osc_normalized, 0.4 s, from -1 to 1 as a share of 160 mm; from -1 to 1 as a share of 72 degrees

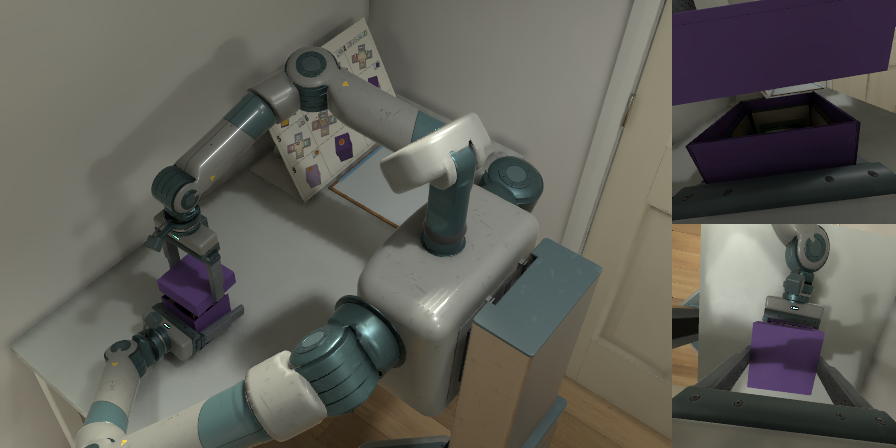R 540 126 146, -1 -1 -100, 100 4 -1, 110. L 545 71 27, -1 -99 -17, -100 1 0, 101. Base. Camera -356 746 1431, 44 -52 -73, -77 -64 0

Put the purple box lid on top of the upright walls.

[0.007, 0.015, -0.048, 0.001, -0.002, -0.010, -0.63, 0.000, 0.000, 0.000, 0.000, 0.000, 0.000, -0.48, 0.000, 0.000, 0.000]
